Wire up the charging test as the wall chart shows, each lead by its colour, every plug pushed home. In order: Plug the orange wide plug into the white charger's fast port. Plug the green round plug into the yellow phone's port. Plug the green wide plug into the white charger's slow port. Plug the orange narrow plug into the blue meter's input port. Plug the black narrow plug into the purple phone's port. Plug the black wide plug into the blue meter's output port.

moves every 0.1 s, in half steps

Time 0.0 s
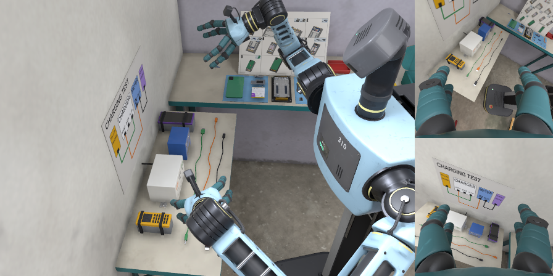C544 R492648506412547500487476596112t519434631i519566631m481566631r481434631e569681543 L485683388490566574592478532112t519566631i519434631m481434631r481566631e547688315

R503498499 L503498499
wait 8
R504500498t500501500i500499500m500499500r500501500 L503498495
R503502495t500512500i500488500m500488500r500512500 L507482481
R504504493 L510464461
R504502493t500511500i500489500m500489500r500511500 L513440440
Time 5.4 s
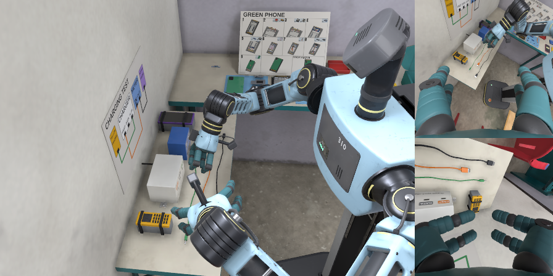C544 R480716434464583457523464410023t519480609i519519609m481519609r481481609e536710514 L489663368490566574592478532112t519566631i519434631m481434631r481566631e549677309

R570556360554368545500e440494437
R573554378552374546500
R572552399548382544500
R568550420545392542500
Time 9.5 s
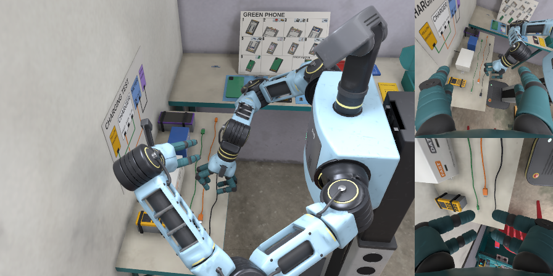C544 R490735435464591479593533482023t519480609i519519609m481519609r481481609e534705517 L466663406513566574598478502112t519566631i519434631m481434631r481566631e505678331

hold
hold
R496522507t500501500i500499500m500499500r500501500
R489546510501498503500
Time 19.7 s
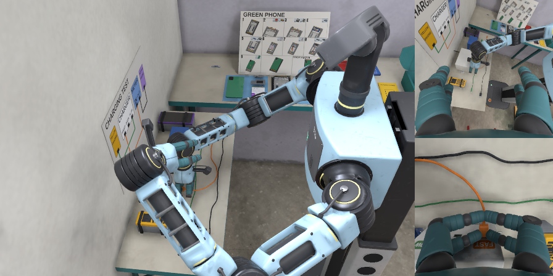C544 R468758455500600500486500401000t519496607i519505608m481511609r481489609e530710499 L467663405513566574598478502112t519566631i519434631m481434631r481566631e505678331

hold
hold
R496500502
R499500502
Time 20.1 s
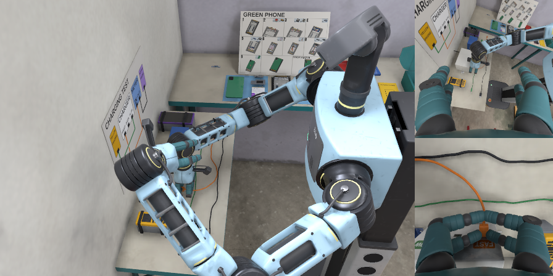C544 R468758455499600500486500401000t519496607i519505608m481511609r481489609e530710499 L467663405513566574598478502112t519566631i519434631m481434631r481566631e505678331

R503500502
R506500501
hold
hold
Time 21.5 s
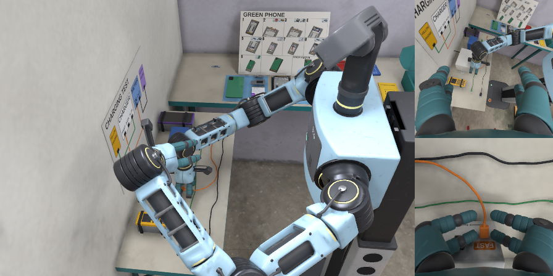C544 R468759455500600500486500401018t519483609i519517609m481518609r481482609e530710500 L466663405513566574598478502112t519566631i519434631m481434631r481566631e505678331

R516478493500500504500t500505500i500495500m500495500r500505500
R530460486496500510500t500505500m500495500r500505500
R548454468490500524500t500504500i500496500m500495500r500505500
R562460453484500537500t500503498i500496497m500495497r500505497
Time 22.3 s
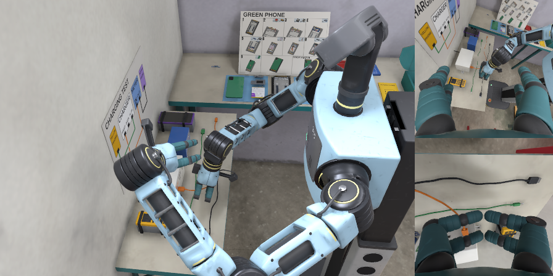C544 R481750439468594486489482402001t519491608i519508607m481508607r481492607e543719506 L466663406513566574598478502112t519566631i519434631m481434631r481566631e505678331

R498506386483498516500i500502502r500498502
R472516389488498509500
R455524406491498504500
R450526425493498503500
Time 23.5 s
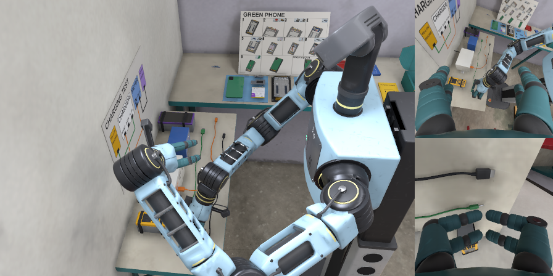C544 R471756412461589475493471405004t519490609i519510609m481510609r481490609e537719487 L466663405513566574598478502112t519566631i519434631m481434631r481566631e505678331

R497514505509500485500
R493524507516500474500
R490530508519502469500
R490536508523500467500
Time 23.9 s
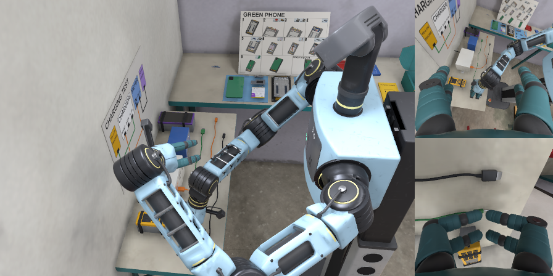C544 R469761413475595484489481402004t519490609i519510609m481510609r481490609e533716481 L466663405513566574598478502112t519566631i519434631m481434631r481566631e505678331

R492538509524500465500
R493538507521500466500
R496536507518500471500
R498530503514500478500
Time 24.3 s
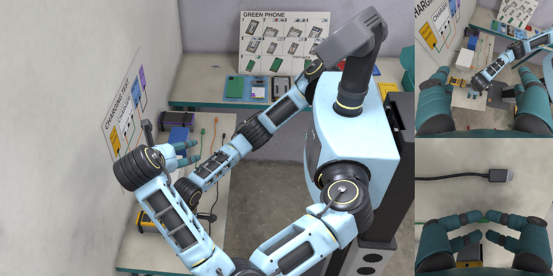C544 R468768414494600496487496401004t519490609i519510609m481510609r481490609e527709470 L466663405513566574598478502112t519566631i519434631m481434631r481566631e505678331

R501522503508500486500
R503512502505500491500
R505506503
R515502502e495498504
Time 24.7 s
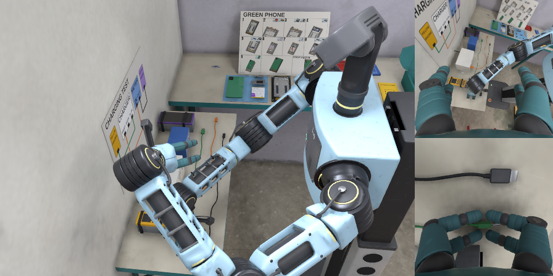C544 R469771414500600500487500401004t519490609i519510609m481510609r481490609e526704465 L466663405513566574598478502112t519566631i519434631m481434631r481566631e505678331

R526500500
R536500499
R537500497
R527500498
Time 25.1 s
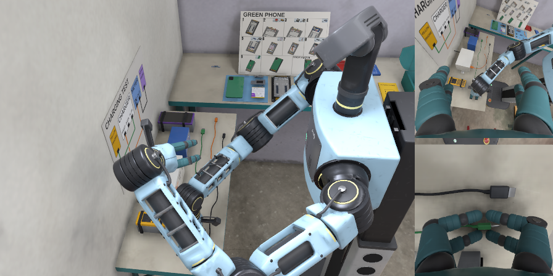C544 R474771414499600500487500401004t519490609i519510609m481510609r481490609e527707468 L466663405513566574598478502112t519566631i519434631m481434631r481566631e505678331

hold
R506498501
hold
hold
R505486503499490502500t500494500i500506500m500506500r500494500
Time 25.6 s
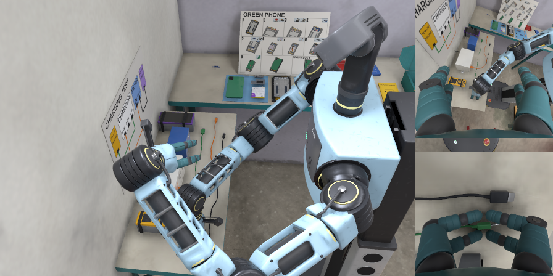C544 R475771413500600500487500401004t519490609i519510609m481510609r481490609e528708469 L466663405513566574598478502112t519566631i519434631m481434631r481566631e505678331

R507474507497478505500t500492500i500508500m500508500r500492500
R510468511495464511500
R510472514493452515500t500496500
R512480515494446517500
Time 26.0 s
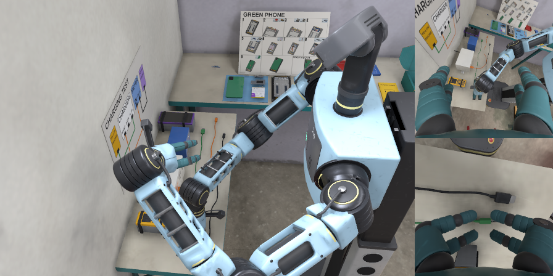C544 R476766415494600497505497400019t519483609i519517609m481518609r481483609e528710475 L466663405513566574598478502112t519566631i519434631m481434631r481566631e505678331

R512486515494444517500
R510488514497444517500
R510490514498444518500
R509492512499444521500
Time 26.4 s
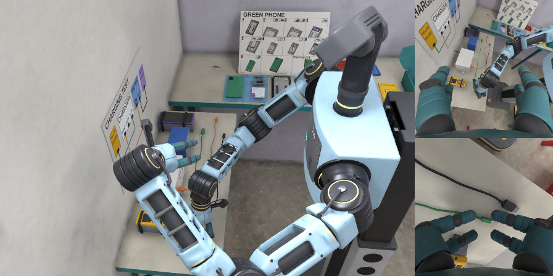C544 R477764417486599491539497408020t519482609i519518609m481518609r481482609e529712484 L466663405513566574598478502112t519566631i519434631m481434631r481566631e505678331

R509494512501444522500
R506494513501446522500
R506494513502446523500
R504494512504446524500
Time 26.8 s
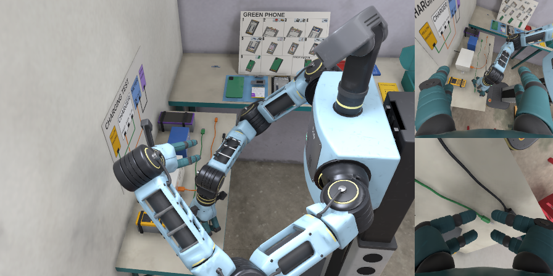C544 R478763418476596485567505426020t519482609i519518609m481518609r481482609e530712493 L466663405513566574598478502112t519566631i519434631m481434631r481566631e505678331

R505494510504446524500
R506494509506448525500
R505494508506448525500
R504496509509454524500
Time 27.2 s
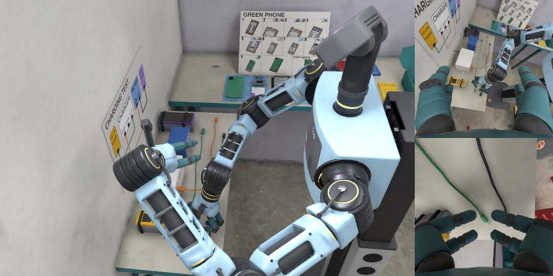C544 R478762420468592479585519451020t519482609i519518609m481518609r481482609e530710499 L466663405513566574598478502112t519566631i519434631m481434631r481566631e505678331

R502496508508460521500
R503496507507468516500
R502496504504476512500
hold
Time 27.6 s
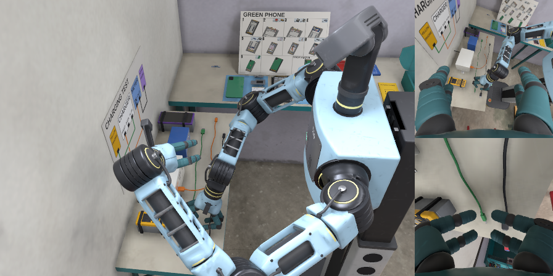C544 R478761420463590476591530472020t519482609i519518609m481518609r481482609e530709504 L466663405513566574598478502112t519566631i519434631m481434631r481566631e505678331

hold
hold
R500502500506496494500t500501500i500499500m500499500r500501500
R497504498513494487500t500503498i500495498m500496498r500505498
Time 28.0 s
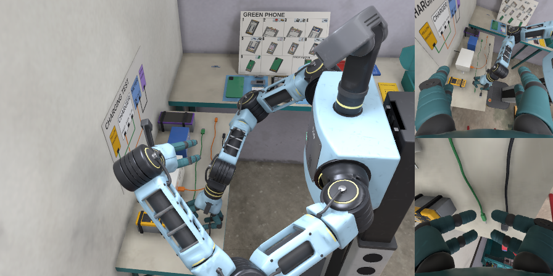C544 R478762421463590476592531474020t519482609i519518609m481518609r481482609e530708504 L466663405513566574598478502112t519566631i519434631m481434631r481566631e505678331

R490508496521490478500t500503500i500497500m500497500r500503500
R485510493524488473500t500504498i500494497m500494497r500506497
R484516492527486467500t500499501i500500501m500501501r500500501
R486518492525484466500t500500501m500500501
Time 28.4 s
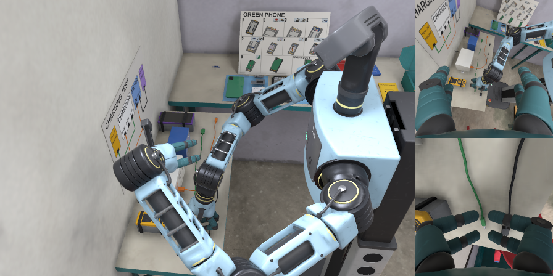C544 R476764420479597486597519484012t519486608i519513607m481514607r481487607e524705494 L466663405513566574598478502112t519566631i519434631m481434631r481566631e505678331

R488520493524486468500
R490522494520486472500
R492522497514490481500
R496518500508494486500
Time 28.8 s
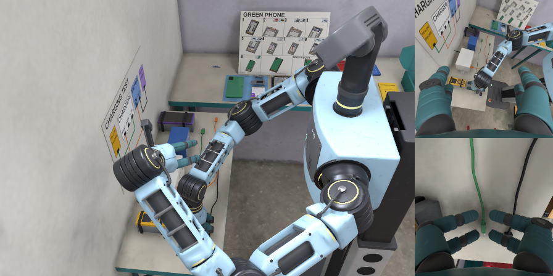C544 R474768419497600498600503494014t519485609i519515609m481515609r481485609e521701481 L466663405513566574598478502112t519566631i519434631m481434631r481566631e505677331

R499512502
R502508501
hold
hold
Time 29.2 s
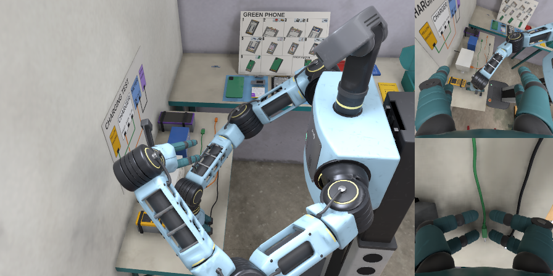C544 R473770419500600500600500495014t519485609i519515609m481515609r481485609e521701478 L466663405513566574598478502112t519566631i519434631m481434631r481566631e505677331

hold
Rt500505500i500495500m500495500r500505500
hold
Rt500505500i500495500m500495500r500505500
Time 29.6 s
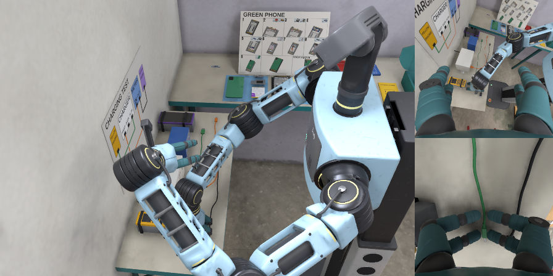C544 R473770419500600500600500495006t519489609i519511609m481511609r481489609e521701478 L466663405513566574598478502112t519566631i519434631m481434631r481566631e505678331

Rt500505500i500495500m500495500r500505500
Rt500505500i500495500m500495500r500505500
Rt500505500i500495500m500501500r500500499
Rt500501499i500498499m500498498r500503498
Rt500501497i500497497m500495496r500505496
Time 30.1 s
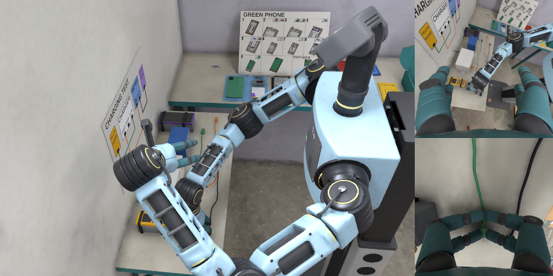C544 R473770419500600500600500495000t519494609i519507609m481510609r481490609e521701478 L466663405513566574598478502112t519566631i519434631m481434631r481566631e505678331

Rt500502498i500496497m500493497r500506497
Rt500503498
hold
Ri500496498r500505498
R502500501t500503498i500496497m500495497r500506497
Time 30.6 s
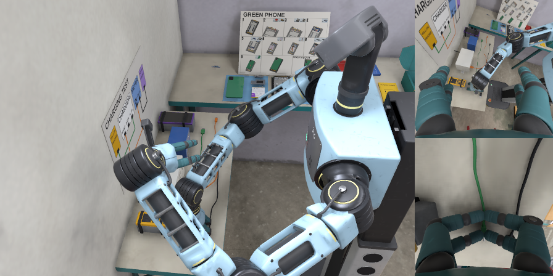C544 R473770418500600499600500495000t519494608i519506609m481508609r481492609e521701478 L466663405513566574598478502112t519566631i519434631m481434631r481566631e505678331

R503488502502506501500i500495497
R505474503501514503500t500504498i500495496m500494496r500507496
R508460503497524505500t500504497i500494495m500493495r500507495
R512456503493532507500m500492494r500508494
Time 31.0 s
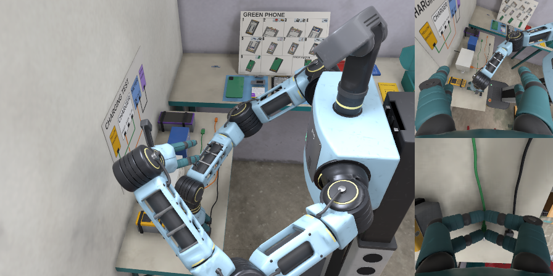C544 R474767419498600499599502488000t519495608i519506608m481508609r481492609e520700480 L466663405513566574598478502112t519566631i519434631m481434631r481566631e505678331

R515460502489542510500t500504497i500493495
R517466503488548512500m500491493r500509493
R517474503486554510500t500505496i500492494
R518478502485554509500m500490492r500510492
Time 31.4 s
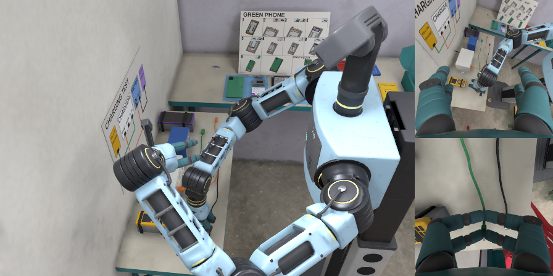C544 R476760419491599494592506461000t519495608i519506608m481508609r481492609e522703487 L466663405513566574598478502112t519566631i519434631m481434631r481566631e505678331

R518484502485556509500
R516486501484556507500
R515490502483556504500
R513492501486556500500m500490493
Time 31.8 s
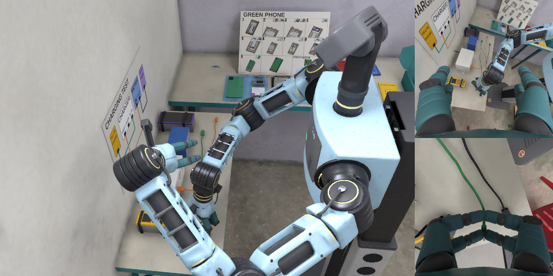C544 R478758418483598489573505432000t519495608i519506608m481508609r481492609e525706491 L466663405513566574598478502112t519566631i519434631m481434631r481566631e505678331

R511494502487556499500
R511496502488556497500r500510493
R508496503489556495500
R508498503488558493500
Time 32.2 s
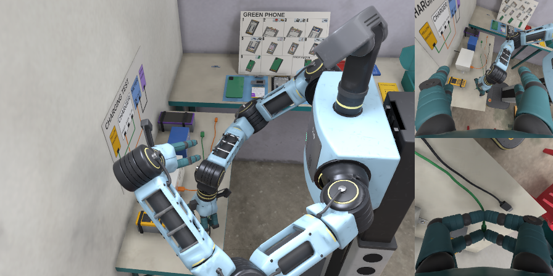C544 R480757419481597488546498411000t519495608i519506608m481508609r481492609e528710492 L466663405513566574598478502112t519566631i519434631m481434631r481566631e505678331

R506498501489558491500
R501498503493556489500
R495500504498554485500
R487500506503552480500
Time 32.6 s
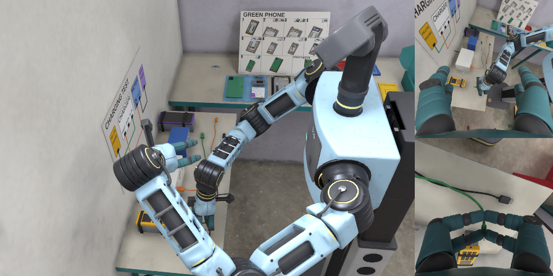C544 R480757419484598490513492401000t519495608i519506608m481508609r481492610e530712489 L466663405513566574598478502112t519566631i519434631m481434631r481566631e505678331

R479502508508544476500
R471502508513532475500
R467504508511522479500
R467504508508514486500
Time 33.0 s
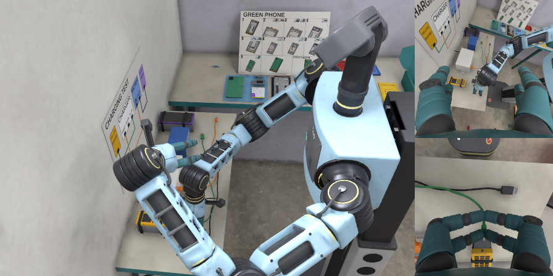C544 R475758420497600498490498401000t519495608i519506608m481508609r481492610e526708480 L466663405513566574598478502112t519566631i519434631m481434631r481566631e505678331

R477504507504506493500
hold
hold
hold
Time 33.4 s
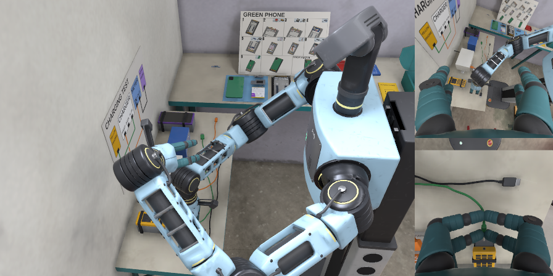C544 R472759421500600500487500401000t519495608i519506608m481508609r481492610e524706477 L466663405513566574598478502112t519566631i519434631m481434631r481566631e505678331

hold
R493498503t500506495i500490492m500488490r500512490
R486498503t500510491i500484485m500482483r500518482
R481498505t500513488i500481480m500479478r500521477
R483498504
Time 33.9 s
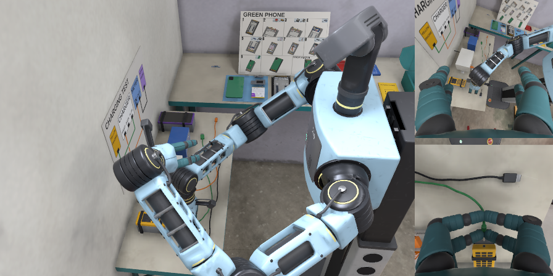C544 R470759421500600500487500401000t519495607i519505607m481508609r481492610e524705476 L466663405513566574598478502112t519566631i519434631m481434631r481566631e505678331

R488498504i500482481
R491498504
R492498502
R493498503
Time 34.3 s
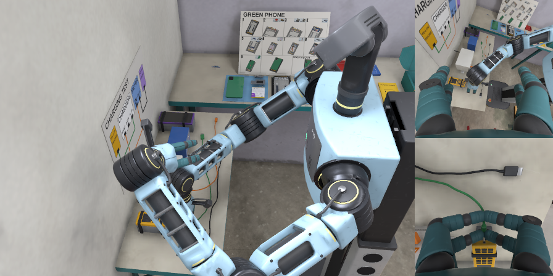C544 R467759421500600500487500401000t519496607i519505607m481508609r481492610e523703475 L466663405513566574598478502112t519566631i519434631m481434631r481566631e505678331

R493498503
R492498505
R491498504
R491498504m500479477
